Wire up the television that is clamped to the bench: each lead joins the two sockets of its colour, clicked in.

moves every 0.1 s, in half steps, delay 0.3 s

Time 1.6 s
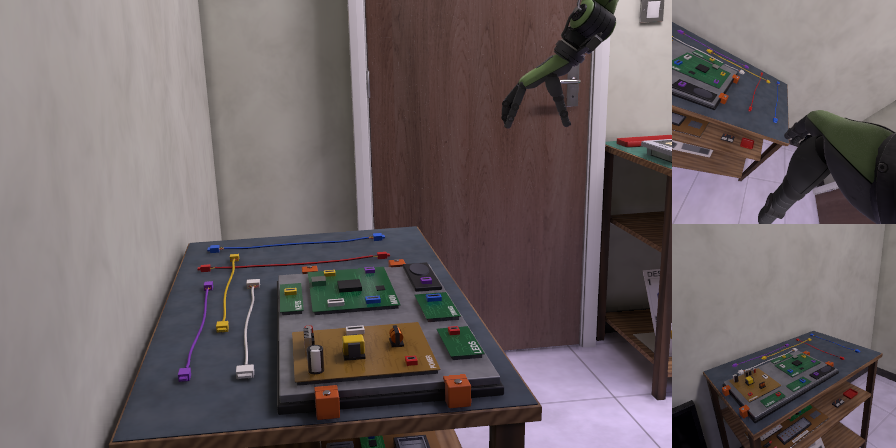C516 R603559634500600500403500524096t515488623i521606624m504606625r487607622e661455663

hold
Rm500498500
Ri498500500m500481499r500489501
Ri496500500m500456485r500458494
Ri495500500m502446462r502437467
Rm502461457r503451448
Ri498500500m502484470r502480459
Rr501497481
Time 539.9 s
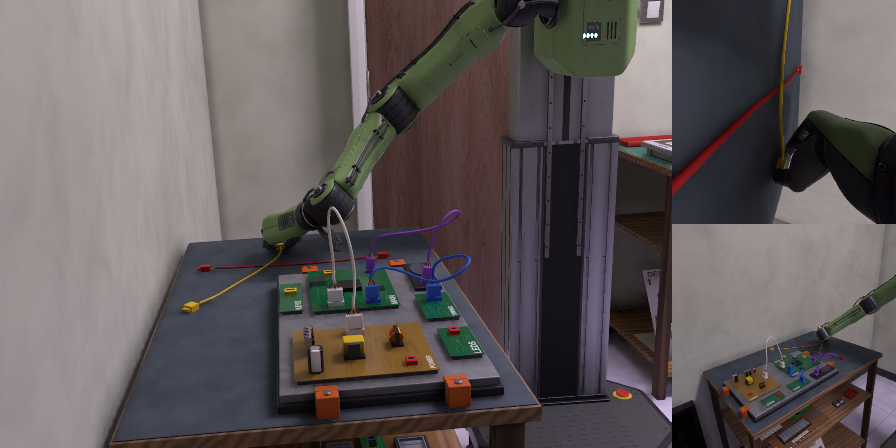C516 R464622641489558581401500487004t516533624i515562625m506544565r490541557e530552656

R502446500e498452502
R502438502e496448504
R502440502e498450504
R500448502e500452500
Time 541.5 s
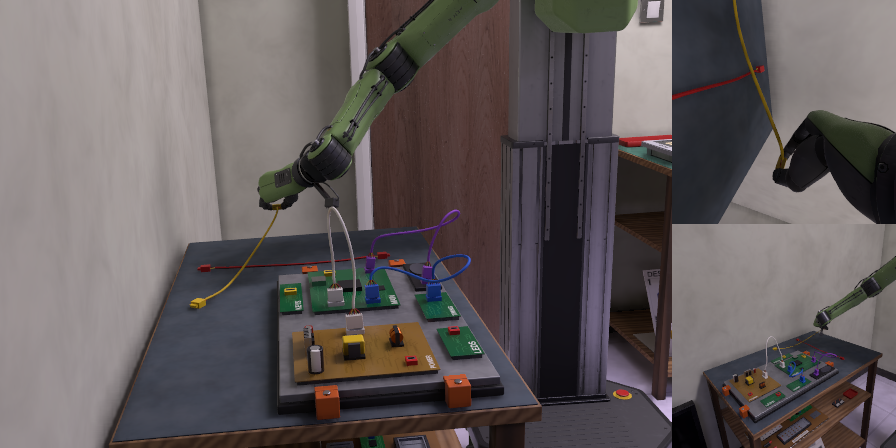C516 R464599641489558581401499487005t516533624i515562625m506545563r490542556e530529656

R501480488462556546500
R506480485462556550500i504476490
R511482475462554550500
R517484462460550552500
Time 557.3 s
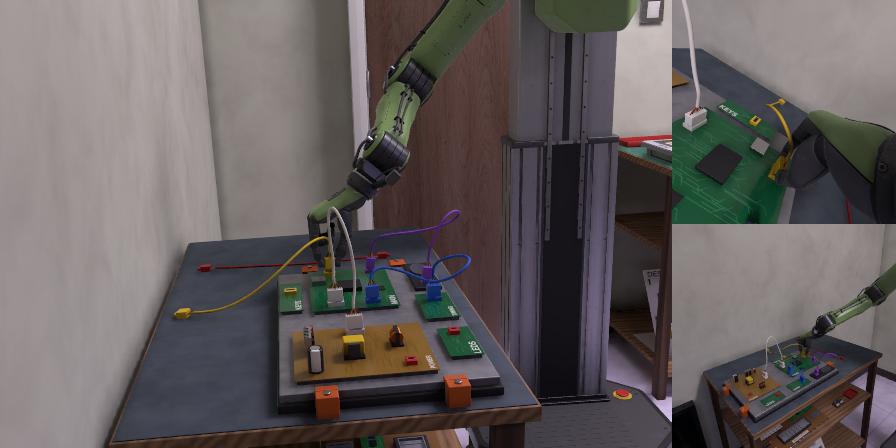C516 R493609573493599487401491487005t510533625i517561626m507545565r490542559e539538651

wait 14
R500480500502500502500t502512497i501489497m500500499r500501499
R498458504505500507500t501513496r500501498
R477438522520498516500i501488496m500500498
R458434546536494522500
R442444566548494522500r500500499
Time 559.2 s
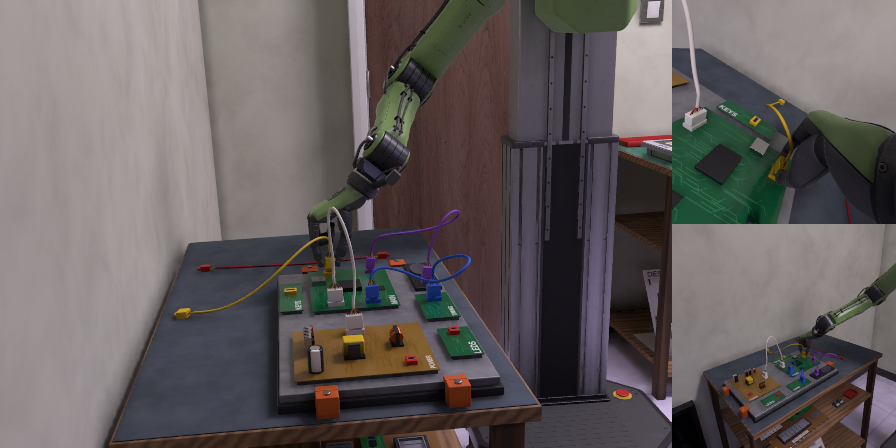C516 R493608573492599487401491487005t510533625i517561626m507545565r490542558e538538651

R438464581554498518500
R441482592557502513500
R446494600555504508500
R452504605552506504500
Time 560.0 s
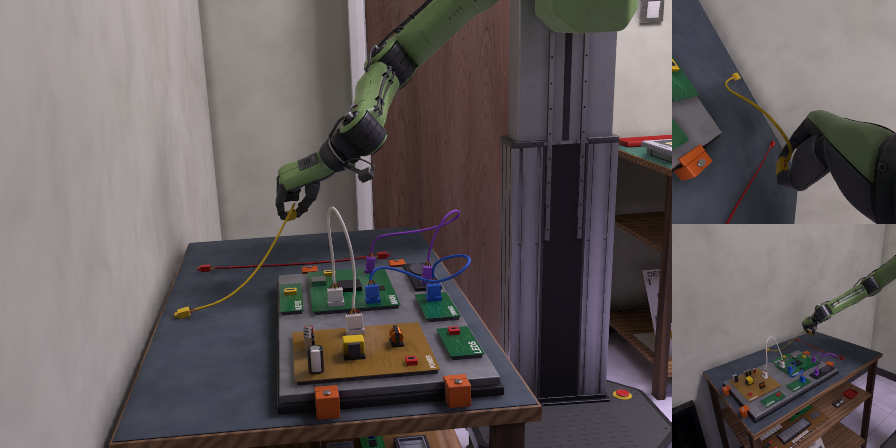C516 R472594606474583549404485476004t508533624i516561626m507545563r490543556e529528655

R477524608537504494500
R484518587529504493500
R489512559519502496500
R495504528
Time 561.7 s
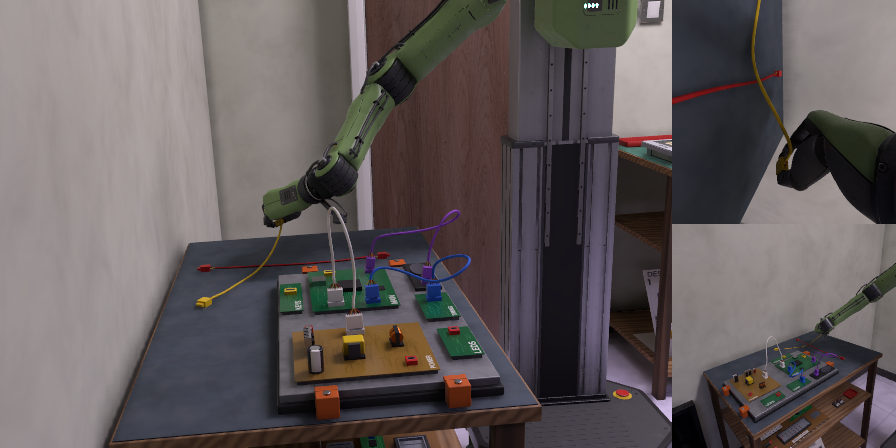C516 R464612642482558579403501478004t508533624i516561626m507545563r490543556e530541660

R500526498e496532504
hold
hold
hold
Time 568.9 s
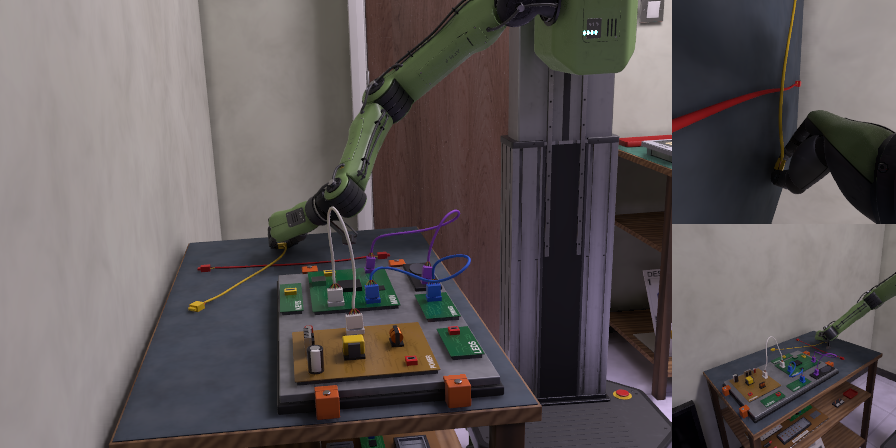C516 R465620640473559576406500467006t517530624i516558626m506545562r490543556e528547666

R500448500498500498500e498452502
R500450500t501520494e500452502
R502454500e500454500
R502462502e504458498
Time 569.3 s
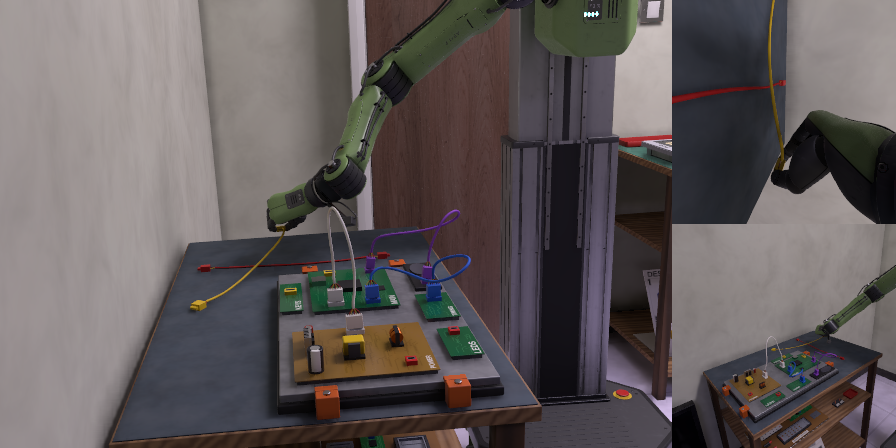C516 R465608641472558576406499467006t517530624i516558626m506545562r490543556e528534666

R502480502t501521493
hold
R500502500
hold
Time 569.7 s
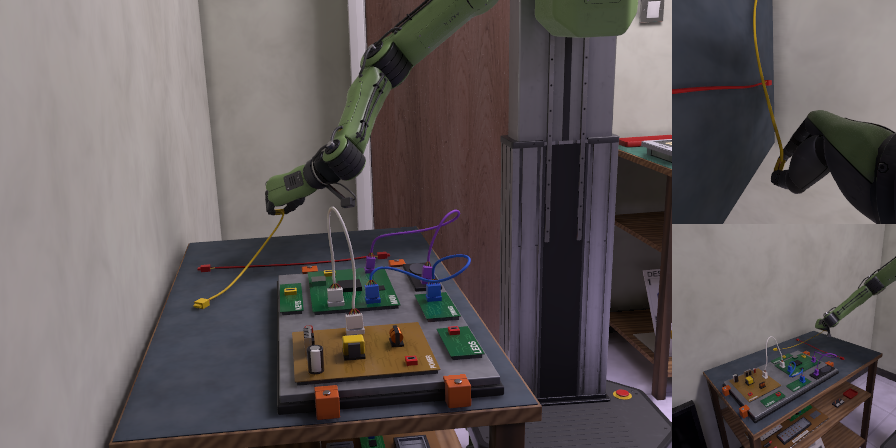C516 R465600641473559576406500466007t516530624i516558626m506545562r490543556e528526666

hold
R498494498493510505500
R494490497484522512500
R490486497473538523500t501520493i503480492
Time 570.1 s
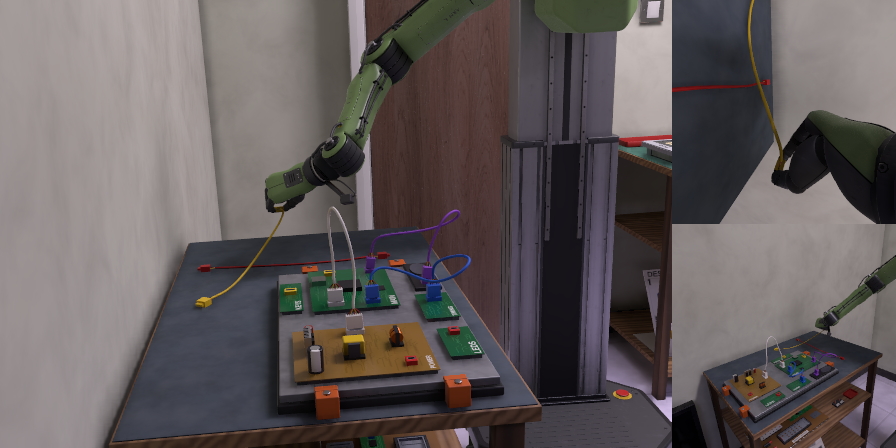C516 R465600641473559576406500466006t516530624i516558626m506545562r490543556e528526666

R489484495464552532500
R489480491457558537500
R493478487457558541500
R500478480457556543500
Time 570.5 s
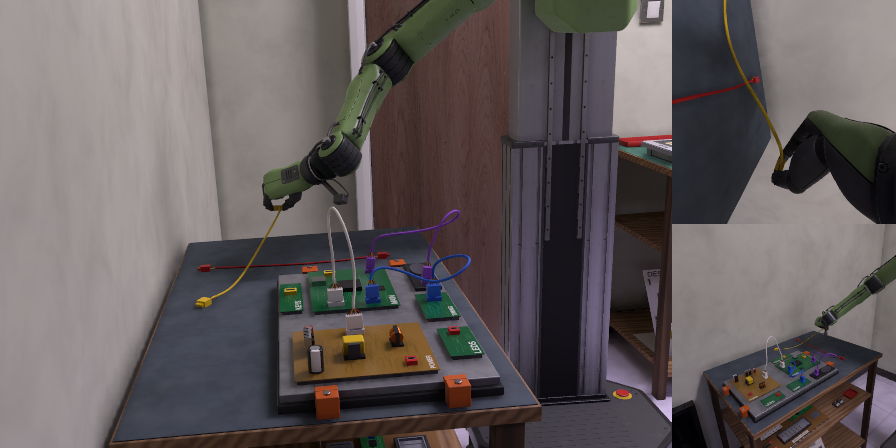C516 R463598640480567572402485487006t516530624i516558626m506545562r490543556e529527661

R505480470455554543500
R511484457451550545500
R521486442449544544500
R533492421445534542500
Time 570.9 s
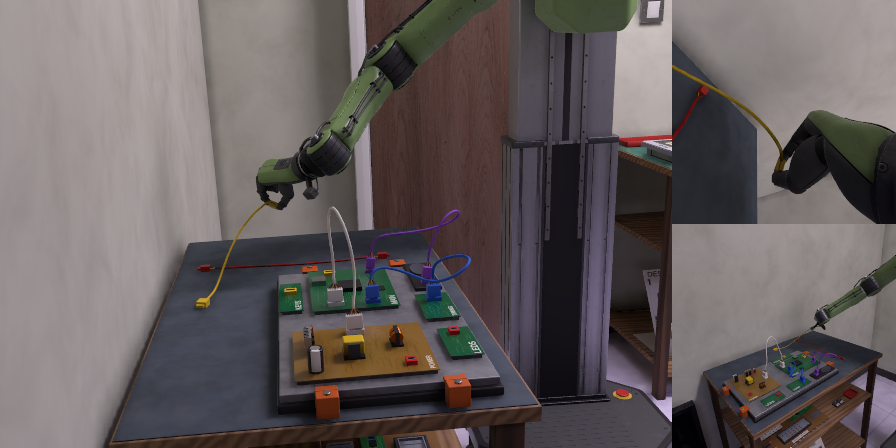C516 R463595636484582556415460534006t515530624i516558626m506545562r490543556e530529652

R545494405439522539500
R558498398440508531500t502519494i504481492
R566500399443492522500
R572502402449474508500
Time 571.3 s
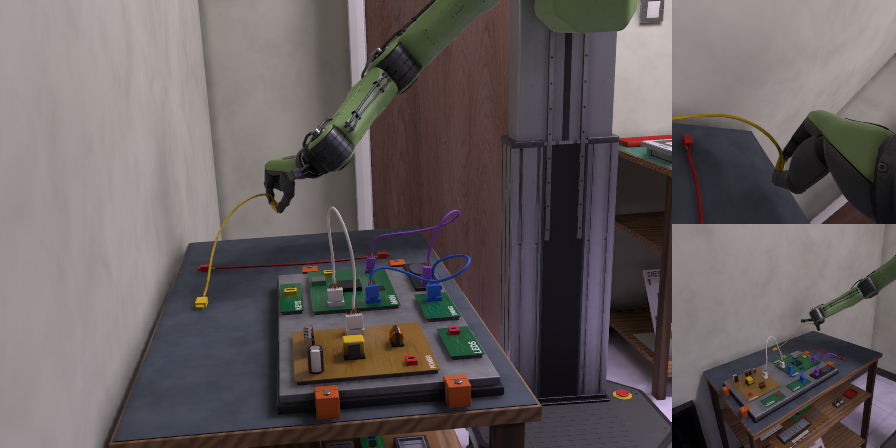C516 R466594624473590533440457568006t515530624i516558626m506545562r490543556e531530647

R571500406456456501500
R564502413467438492500
R552506419479426492500
R537510428489418493500
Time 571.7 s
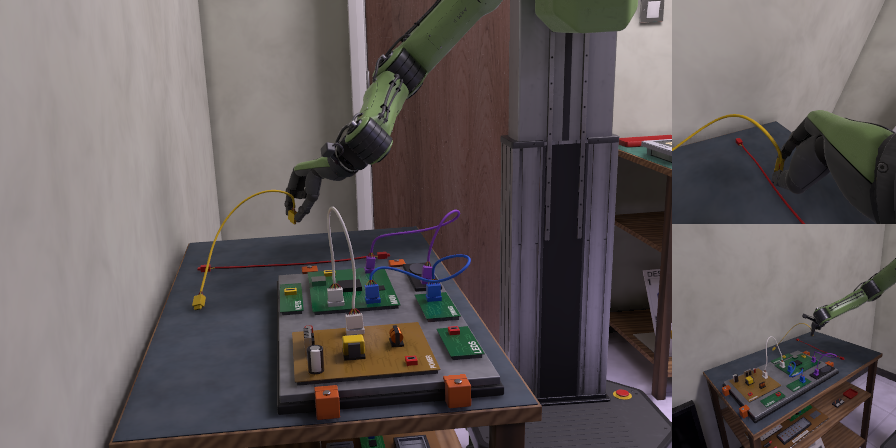C516 R480593599458590489440481578006t515531624i519558626m506545562r490543556e534533653

R523516436496416496500t505519494
R514524445502416498500
R509532457504422502500
R505542474504446500500
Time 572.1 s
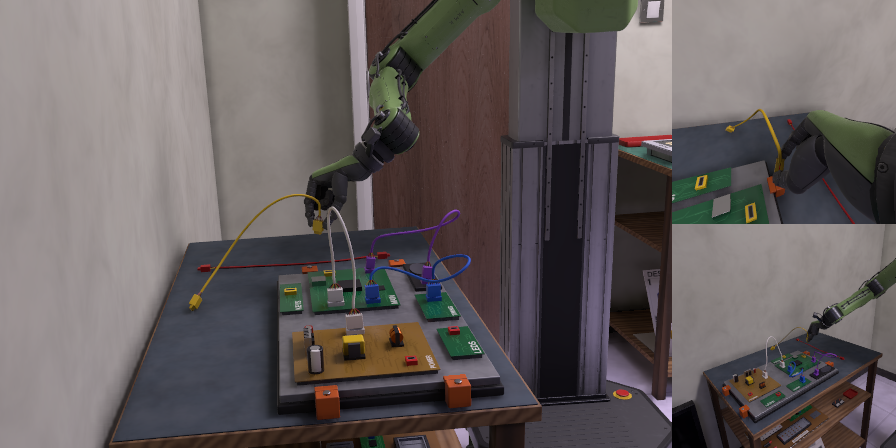C516 R489594583474588461411494546006t514531624i519558626m506545562r490543556e531531660

R501544492502472498500
R498530500
hold
hold
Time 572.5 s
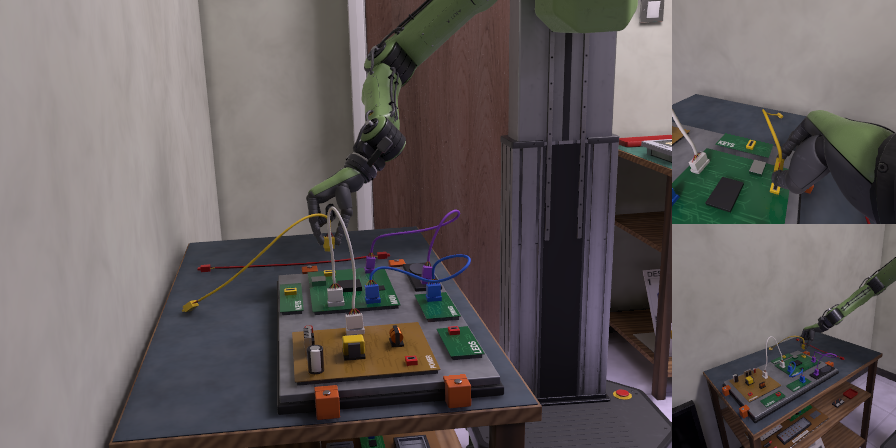C516 R493601574497589455400495495006t516530624i519558626m506545562r490543556e531530663

Rt505519494
hold
hold
hold
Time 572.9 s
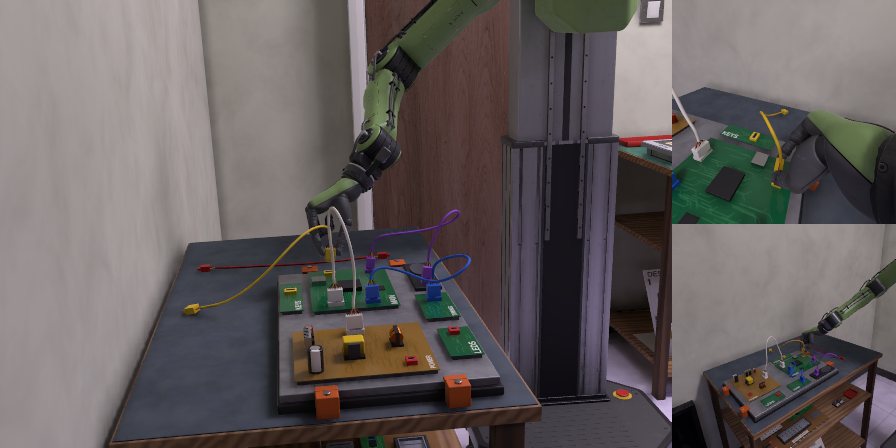C516 R493604574499589455400495493006t516530624i519558626m506545562r490543556e532531663

hold
R500494500e502496498
R502482500e502482498
R502464500e500466500
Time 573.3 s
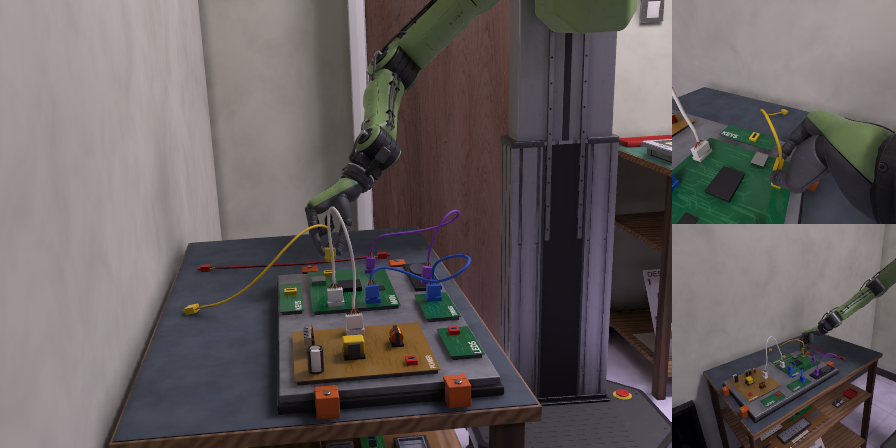C516 R493604574499589455400495493007t518530624i519558626m506545562r490543556e532531663

R500452500e498454502
R500446500e496450502
R500452500e500454500
R500464500e504462496
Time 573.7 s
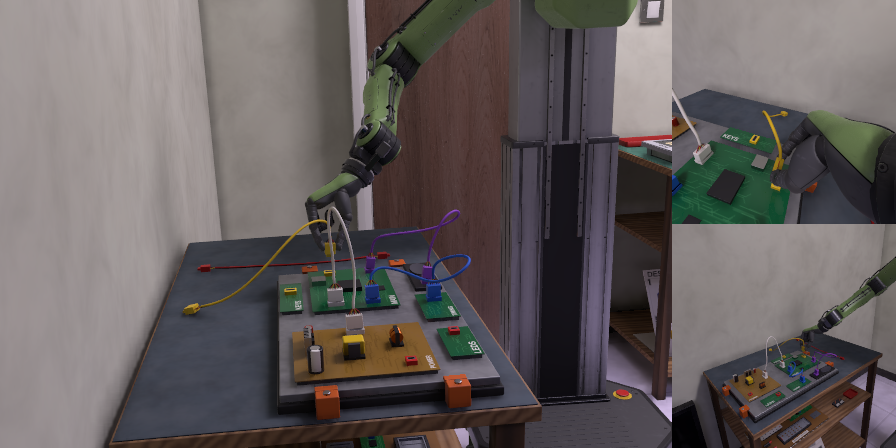C516 R493599574499589455400495493007t518530624i519558626m506545562r490543556e531525663

R500482500e506480497
hold
hold
R500500500
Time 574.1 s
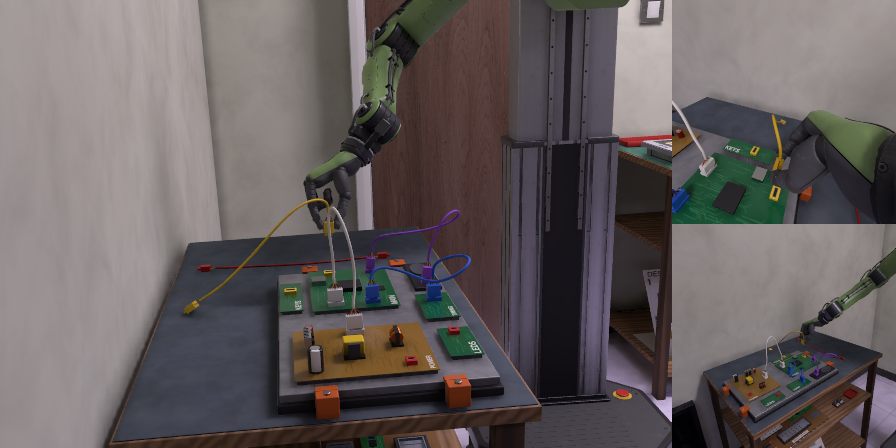C516 R493590574499589455400495493007t518530624i519558626m506545562r490543556e532517663

hold
hold
R500516500502500498500
R498536500502502496500
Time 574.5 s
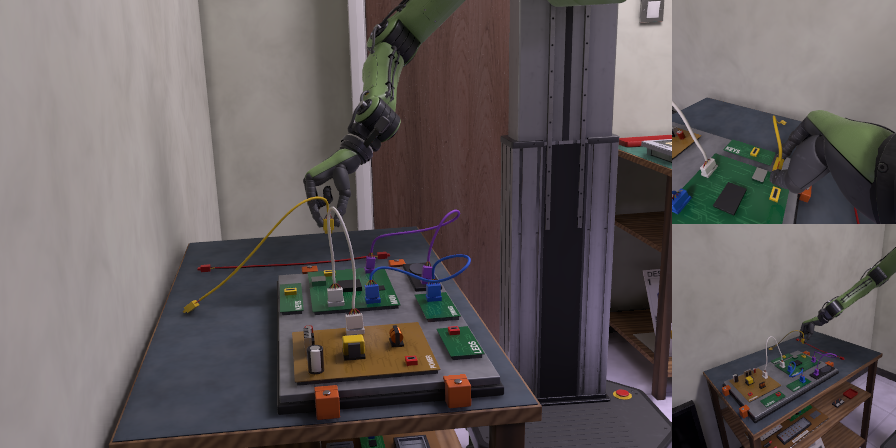C516 R493590574499589455400495493007t518530624i519558626m506545562r490543556e532517663

R496556502503502494500
R496564502503502492500
R498560500503502494500
R500548500502500496500t504520493
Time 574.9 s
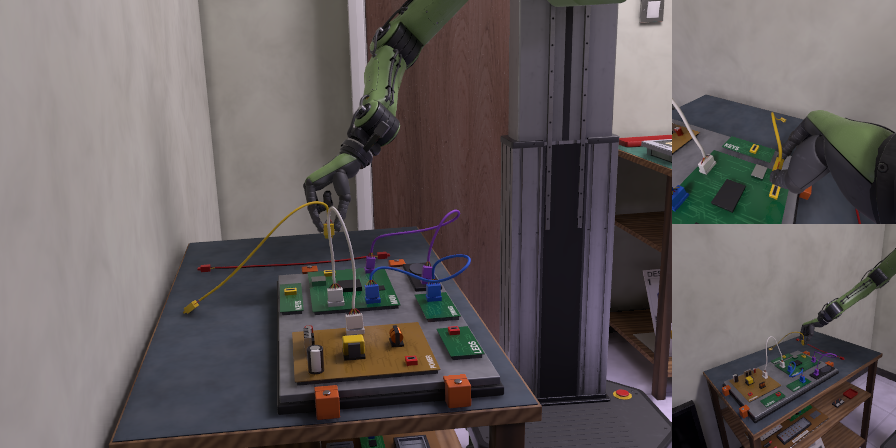C516 R492595574500590456400497494007t518530624i519558626m506545562r490543556e535521660

R500530500502500498500
R500516500
R498504500500500500500
hold
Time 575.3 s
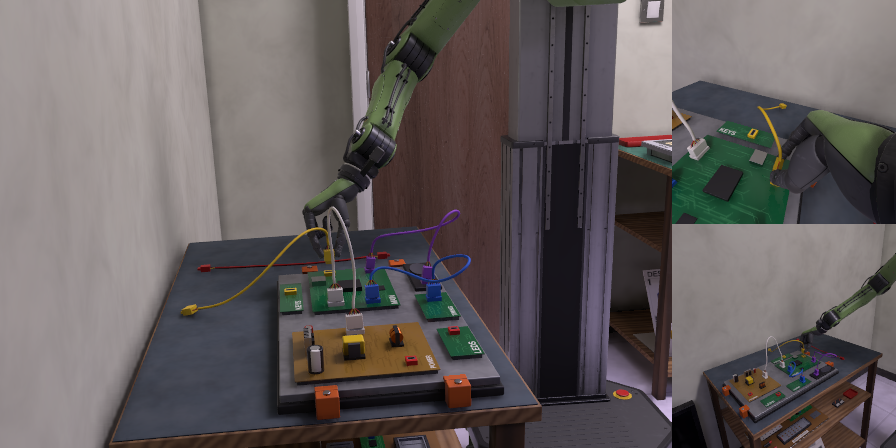C516 R492607574504591458400501494007t519530624i519558626m506545562r490543556e541526654

Rt501519494
R500500500
hold
hold
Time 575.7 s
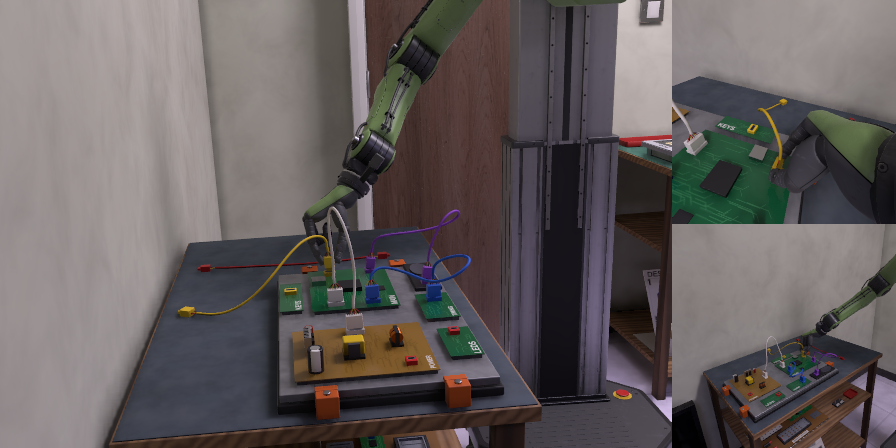C516 R492608574504591458400502494006t520531624i519559626m506545562r490543556e541527654

hold
hold
hold
hold
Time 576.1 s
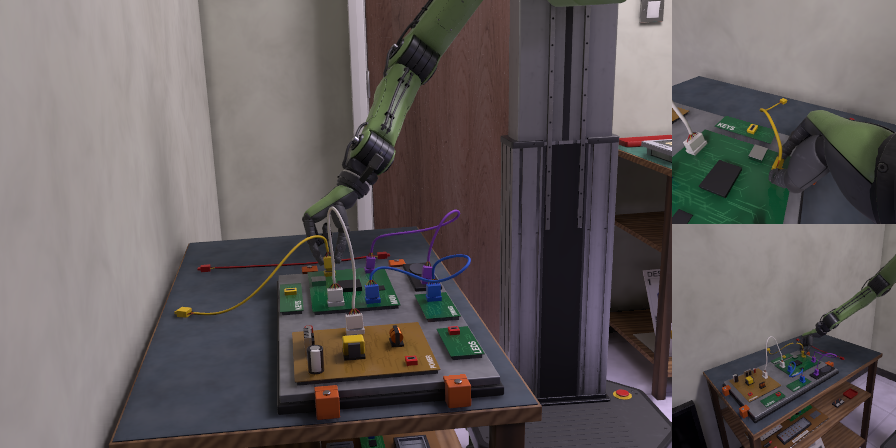C516 R492608574504591458400502494006t520530624i519558626m506545562r490543556e541527654

hold
Rt500520494
hold
hold
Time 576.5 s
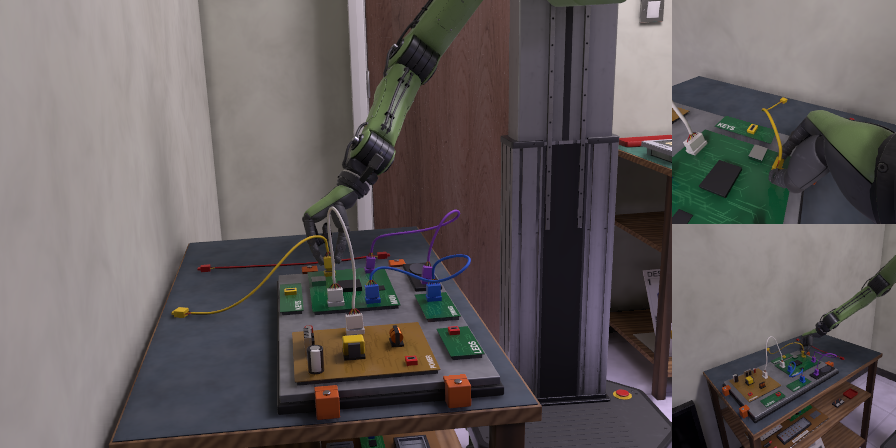C516 R492608574504591458400502494006t520530624i519558626m506545562r490543556e541527654

hold
hold
R500500502502494502500
R500500502502490504500
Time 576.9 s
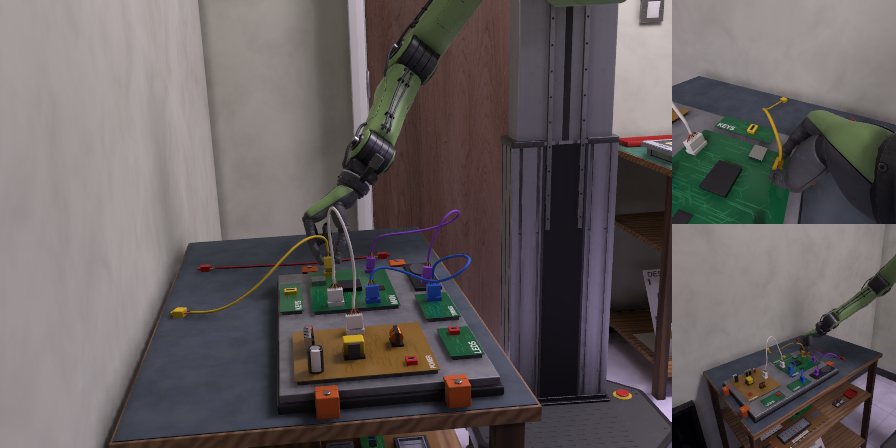C516 R492608574504591458400502494006t519530625i519559626m506545562r490543556e541527654

R500500502502490504500
R502500500502492502500
R500502500
R500502500
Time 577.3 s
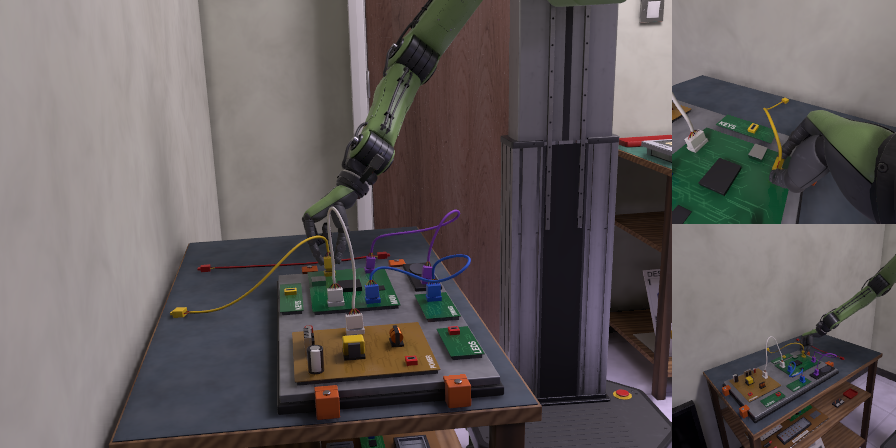C516 R492608575505591459401500489006t519530625i519559626m506545562r490543556e541526654

R500504500
hold
hold
hold
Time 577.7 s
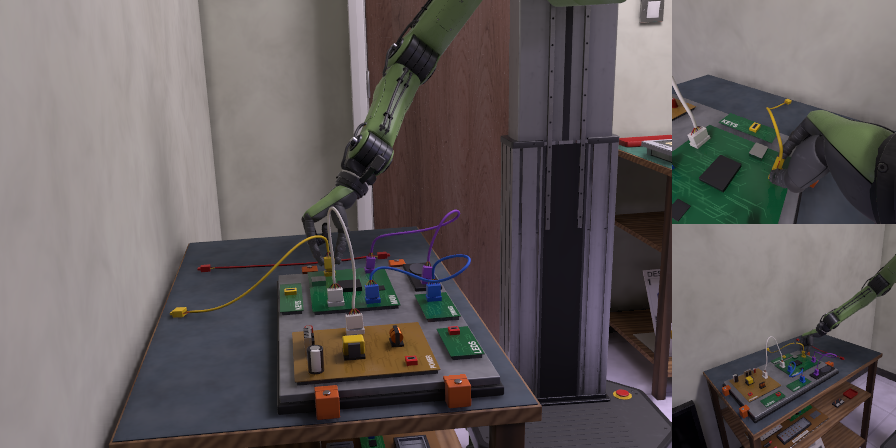C516 R492609575505592460401499487006t519531625i519559626m506545562r490543556e541526654

R500502500504500500500
R500502500508500503500t501518494i500482493
R500500496512500503500t500517494
R500500496518502504500i500483494
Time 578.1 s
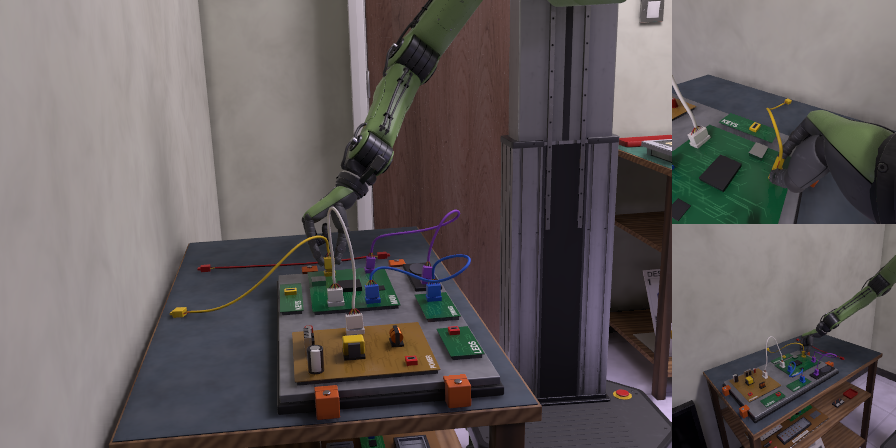C516 R492609575505592460401499487006t519531625i519559626m506545562r490543556e541526654

R502500496522502505500i502484494
R503500494524502505500t499516495i502484494
R500500496524502503500
R500500496524504503500t499515496i502483494
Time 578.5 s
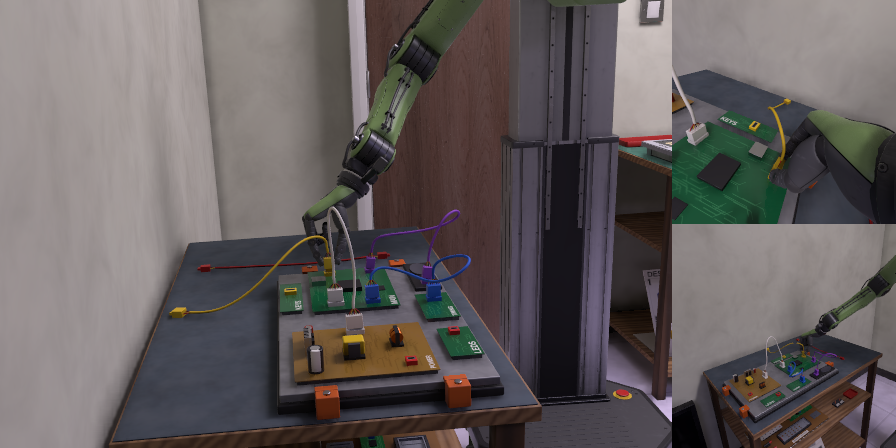C516 R492609574502594467401498487006t519531624i516559626m506545562r490543556e542527652

R498500498520502500500
R498502498518502500500
R500502500512500499500t498515495
R500502502508500499500
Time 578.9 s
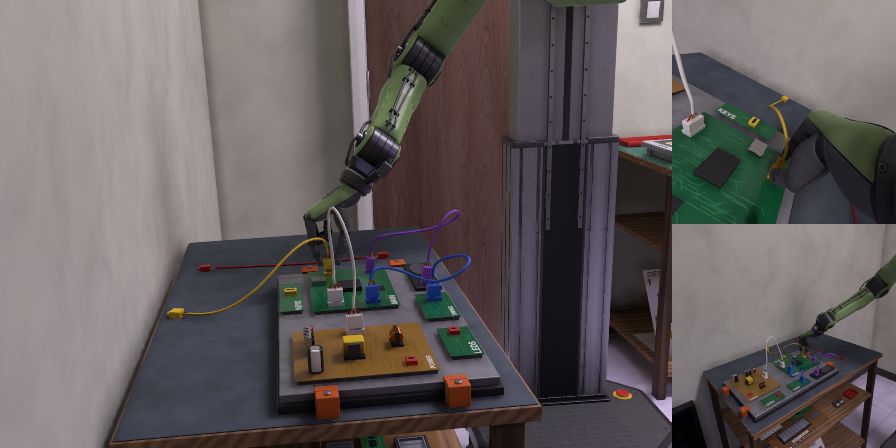C516 R492608574500598482401497489006t520531624i516559626m506545562r490543556e544527646

hold
hold
Rt497515495
hold
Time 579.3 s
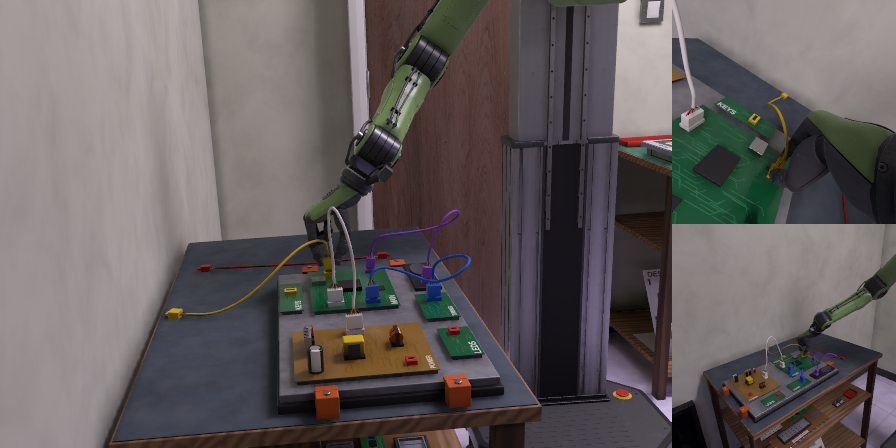C516 R492608573500600491401499489006t519531624i516559626m506545562r490543556e545527641

R499502506
hold
R499502508t497515496i503483494
R499502508
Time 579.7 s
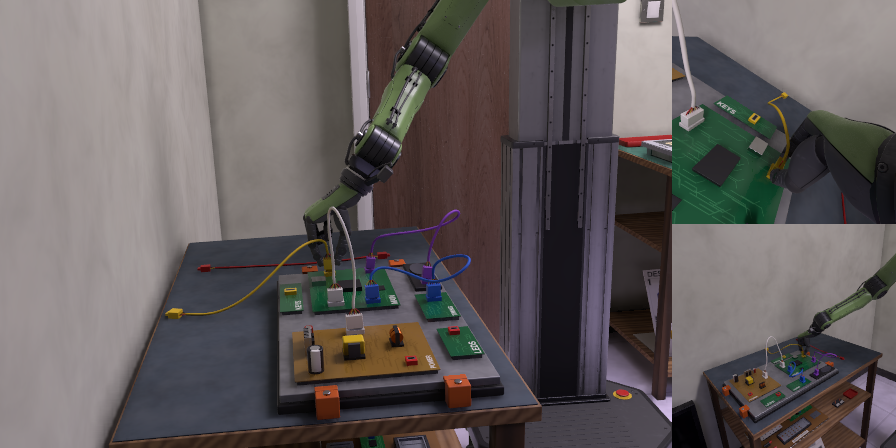C516 R492608573500600492401499489006t519531624i516559626m506545562r490543556e545527641

R497502508502500500500
hold
R500496500500494502500
R500494500500488504500t502516495i503482494
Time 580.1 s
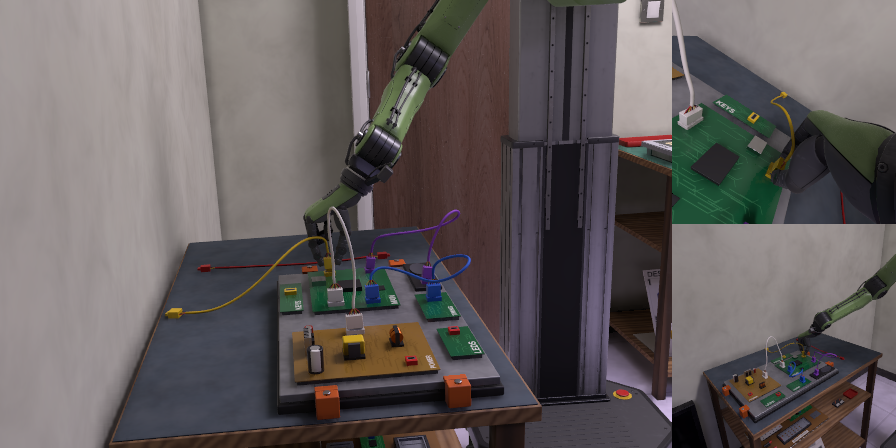C516 R492609574500600492401499489006t516531624i516559626m506545562r490543556e545527642

R500496498498482504500
R498498496498478504500
R500500498498482504500
R500498498498488502500
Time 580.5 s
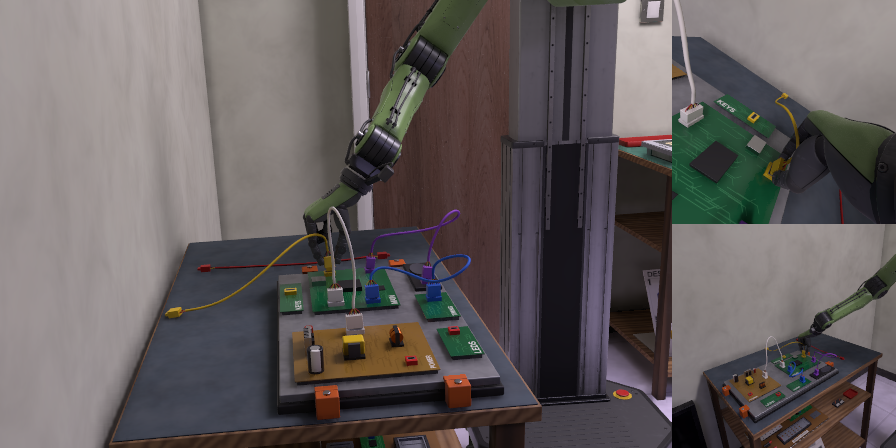C516 R492608574498600492401497483007t515530624i516559626m506545562r490543556e544527644

R500498498498494502500
R500498498
hold
hold
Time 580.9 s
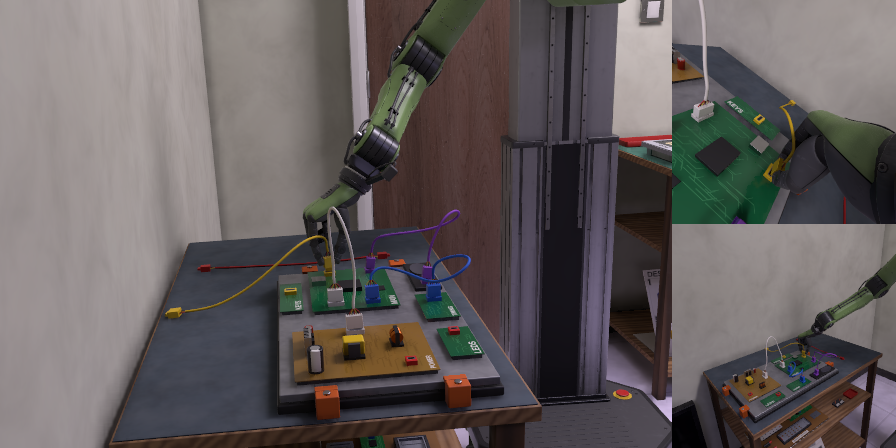C516 R492608574497600491404495473007t515530625i517558626m506545562r490543556e543527646

R500484500502508500500
R502468500504516500500
R500454498504524502500
R502450498506526501500
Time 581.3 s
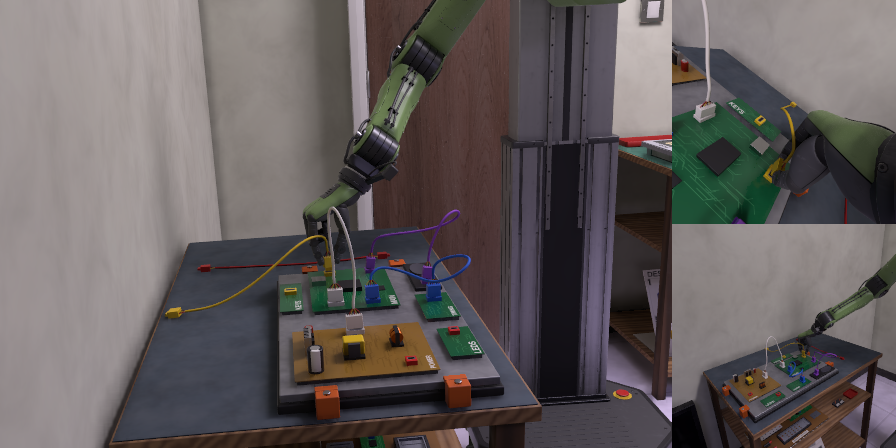C516 R492607574497600491404494474007t515530625i517558626m506545562r490543556e543527646

R502454496506528501500
R502464496504526500500
R500480498502516500500
hold
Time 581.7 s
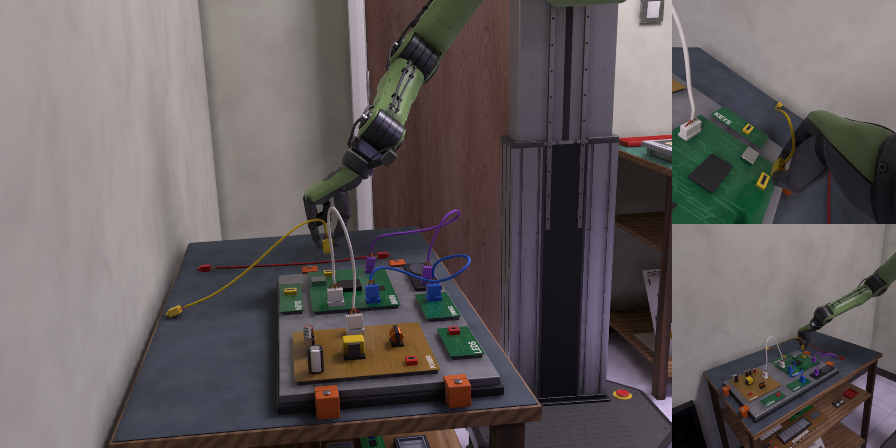C516 R492597573494600495401494491007t515530625i517558626m506545562r490543556e541525645

R500500502502500500500
hold
hold
hold
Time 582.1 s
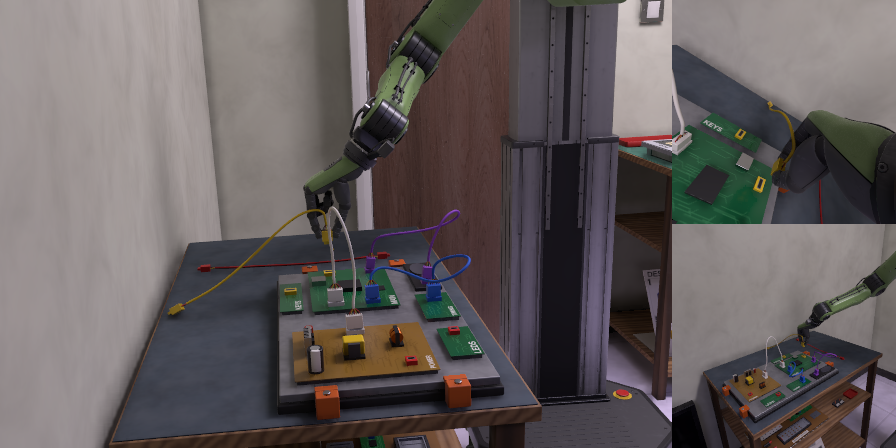C516 R492595573494600496400494498007t515530625i517558626m506545562r490543556e541525644

R500510500e500510500
R500526500e500526500
R500544500e500542500
R500550500e502548498
R502548498e500548500
